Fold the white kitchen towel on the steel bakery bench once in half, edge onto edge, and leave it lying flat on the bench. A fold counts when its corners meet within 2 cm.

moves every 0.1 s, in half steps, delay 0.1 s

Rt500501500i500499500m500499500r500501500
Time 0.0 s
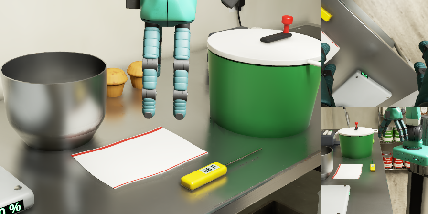C522 R505561409500600500495500400126t518426647i518574647m482574647r482426647e577485430

R500502511500506500500t500512500i500488500m500488500r500512500
R501504531500512500500
R502506557500520500500t500510499i500489499m500489499r500510499
R503508573500528500500t500506499i500497499m500497499r500503499
R504510582500532500500t500502500
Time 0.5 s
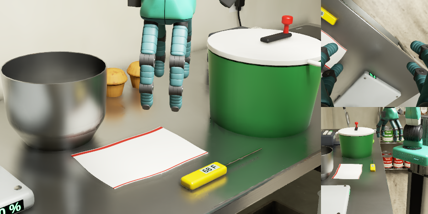C522 R506562417500600500485500401105t518439647i518560647m482560647r482439647e578484432

R504510585500534500500t500503502i500488502m500488502r500512502
R504510585500534500500t500500501i500498500m500498500r500502500
R504510585500532500500t500503501i500491501m500491501r500509501
R502510583503532500500t500513500i500481500m500481500r500519500
R502510583503532500500t500500499i500503499m500503499r500497499
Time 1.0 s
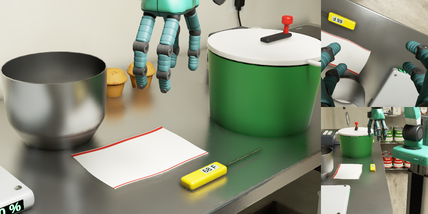C522 R507565439500600499456499410094t518443648i518553647m482553647r482447647e580483438

R504510582500532500500i500509499m500509499
R505512583500534500500
R504512585501534499500
R502510583503532500500
R500508574501528501500r500499500
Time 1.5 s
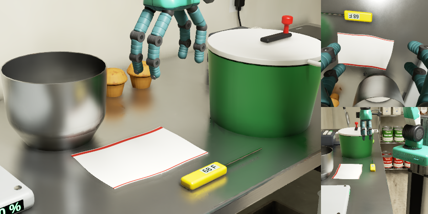C522 R508567461500600499432500427099t518442647i518557647m482557647r482443646e579484445

R502506557501522501500
R501504534500514500500
R501502514
hold
R500500500
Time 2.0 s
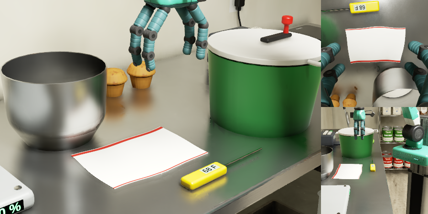C522 R508568471500600499422500437099t518442647i518558647m482558647r482442646e577485449

hold
R500504503t500508500i500493500m500493500r500508500
R503518514t500512500i500488500m500488500r500513500
R506534529t500511500i500488500m500488500r500512500
R508548545501502499500t500506500i500488500m500488500r500512500
R509558552t500503500i500488500m500488500r500512500
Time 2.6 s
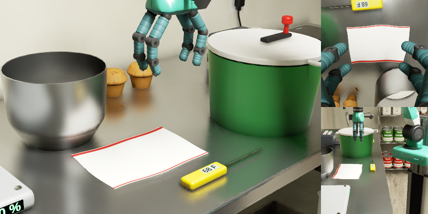C522 R509573475500600500423500437077t518454647i518546647m482546647r482454646e576485450

R509562555t500504500i500488500m500488500r500512500
R511562556t500506500i500490500m500490500r500506500
R511562556501502501500t500509500i500495500m500495500r500505500
R512564555i500499500m500499500r500501500
R511564553t500507499i500489498m500489498r500512498
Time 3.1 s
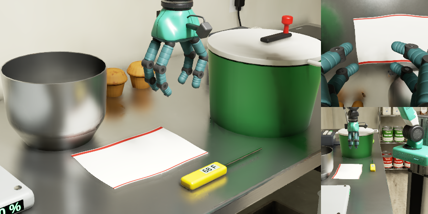C522 R512589489500600500422500438054t518462647i518533647m482533647r482466647e570489458

R511568550t500505500i500498500m500498500r500503500
R509570546t500507499i500491498m500491498r500509499
R506574538t500502500i500504501m500504501r500497501
R504580525500502500500
R502578513i500505501m500505501
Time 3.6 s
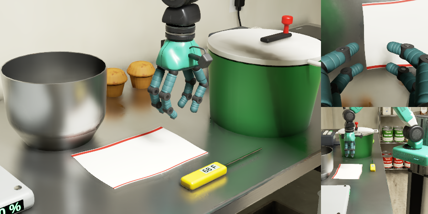C522 R514608501500600500421500438042t518470646i518528646m482528646r482472646e563495468

R500556506
R501532501
R501514499
hold
hold
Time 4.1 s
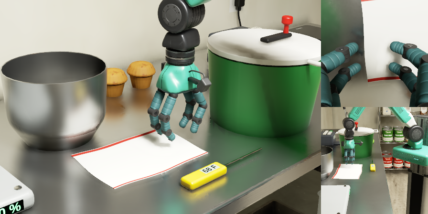C522 R514619502500600500421500439046t518469646i518531647m482531647r482470647e557501473

hold
R500500500t500504500i500495500m500495500r500505500
R497504500
R497510500t500504500i500495500m500495500
R499512499t500504499i500493498m500493498r500506498
R500512497t500501500i500499500m500499500r500501500
R500512500t500504499i500493498m500493498r500507498
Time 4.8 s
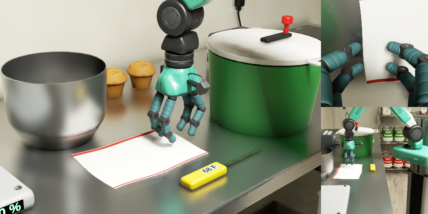C522 R514620502500600500421500439035t518474646i518525646m482525646r482475646e556502473

R499512501t500500501i500502501m500502501r500498501
R499512501
R500512500
R501512499
R500500500
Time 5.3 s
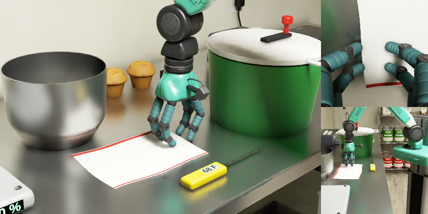C522 R514623502500600500421500439033t518475647i518524646m482524646r482475646e555503474

Ri500503501m500503501
R500500500
hold
Rm500501500
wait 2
R500502500
R500504500t500505500i500495500m500495500r500505500
hold
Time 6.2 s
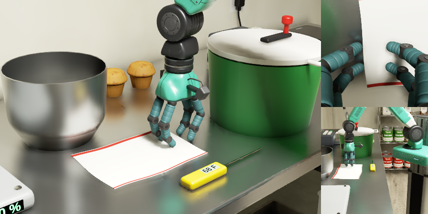C522 R514623502500600500421500439035t518475647i518526647m482526647r482475647e555503474

Rt500505500i500495500m500495500r500505500
Rt500505500i500495500m500495500r500505500
Rt500505500i500496500m500495500r500505500
Rt500505500i500496500r500505500
R500504500t500505500i500496500m500496500r500505500
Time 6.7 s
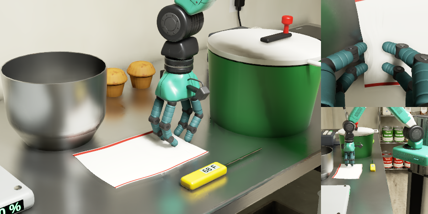C522 R514623502500600500421500439020t518483647i518519646m482519646r482482647e555503474

Rt500505500i500496500m500496500r500505500
R500506500t500505500i500496501m500496501r500505500
Rt500505500i500496500m500496500r500505500
Rt500505500i500496500m500496500r500505500
R501504501t500505500i500496500m500496500r500505500
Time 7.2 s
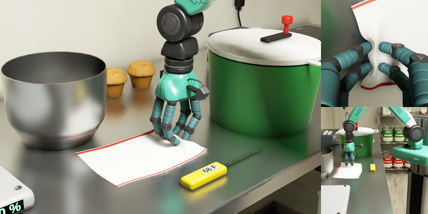C522 R514623502500600500421500439007t518490647i518513646m482513646r482489647e555503474

Rt500505500i500496501m500496501r500505500
Rt500505500i500496501m500496501r500505500
R500506500t500506499i500495500m500495500r500506499
Rt500502499i500499499m500494499r500507499
R500506500t500505498i500496498m500496498r500505498
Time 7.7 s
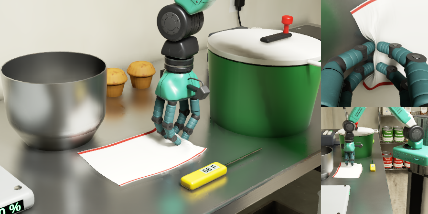C522 R514622502500600500421500439001t518494648i518511647m482509648r482493648e555503474

Rt500507497i500492497m500492497r500509496
hold
R501504499
hold
R500504500
hold
R500500500
R494492495
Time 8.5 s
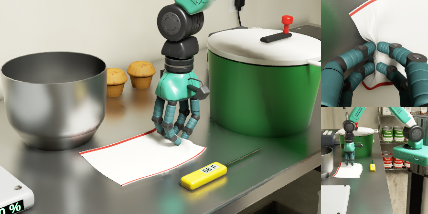C522 R514622502500600500421500439000t518495648i518511647m482509647r482493648e555503474

R488482489
R479466481
R474456478
R469452474
R466454472
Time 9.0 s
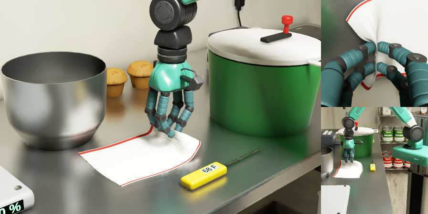C522 R509615498500600500421500439000t518495648i518511647m482509647r482493648e556500471

R466460469
R462466465
R457482464
R453496462
R453512462
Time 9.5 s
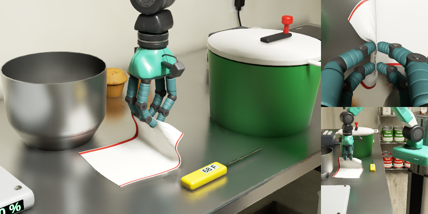C522 R499607489500600500421500439000t518495648i518511647m482509647r482493648e555499464

R454520461
R457528464
R459532465
R460538469
R463542472
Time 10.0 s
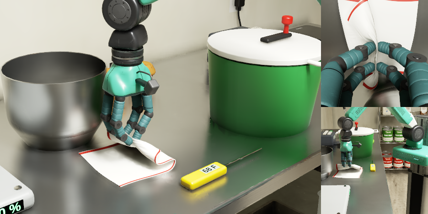C522 R488613480500600500421500439000t518495648i518511647m482509647r482493648e546504461

R472536477
R479524484
R491512492
hold
R500500500
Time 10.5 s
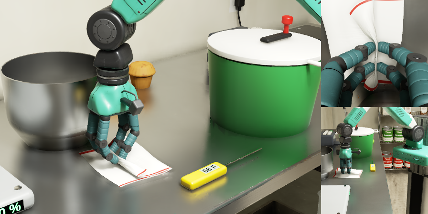C522 R482620476500600500421500439000t518495648i518511647m482509647r482493648e539510459

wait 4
Rt500502498i500495498m500495497r500504497
Rt500495499i500501499m500502499r500496499
Rt500489499i500505499m500507499r500491499
Rt500489500i500507500m500508500r500490500
Rt500493500
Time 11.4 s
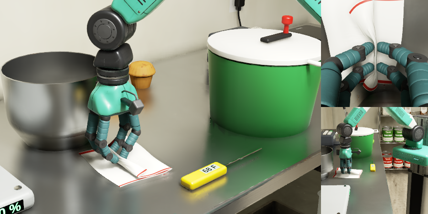C522 R482620476500600500421500439006t518490647i518512646m482511646r482490647e539510459

Rr500497500
Ri500501500
Rt500496500i500504500m500504500r500496500
R496488496t500484500i500516500m500516500r500484500
R490470493t500482500i500518500m500518500r500482500
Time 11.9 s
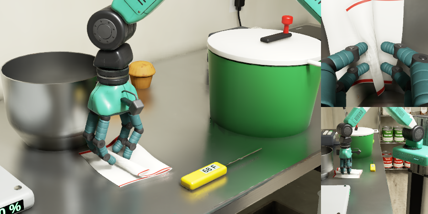C522 R482620476500600500421500439019t518482647i518518647m482518647r482483647e539510459

R487448491
R490432491
R502424489
R516424488
R530428482
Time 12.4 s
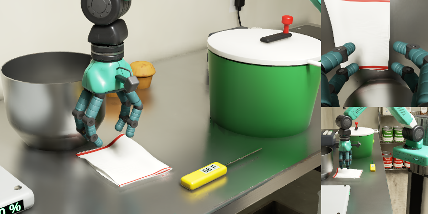C522 R480606473500600500421500439055t518464647i518535647m482535647r482465647e544505456

R537432477
R540436474
R543440474
R537450477
R528464482
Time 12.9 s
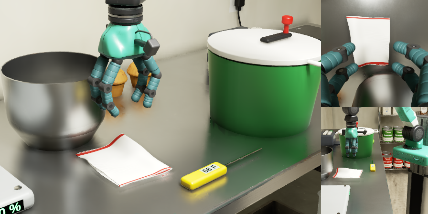C522 R490589468500600500421500439055t518464647i518536647m482536647r482465647e557495451

R514480491
R506494497
hold
hold
hold
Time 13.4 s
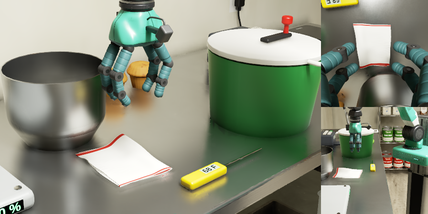C522 R494584465500600500421500439055t518464647i518536647m482536647r482465647e561492449

hold
hold
hold
hold
hold
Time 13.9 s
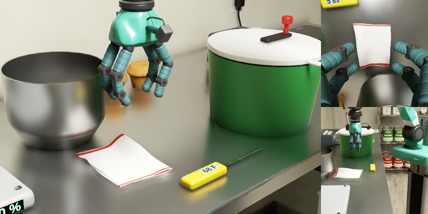C522 R493584465500600500421500439055t518464647i518536647m482536647r482465647e561492450

done
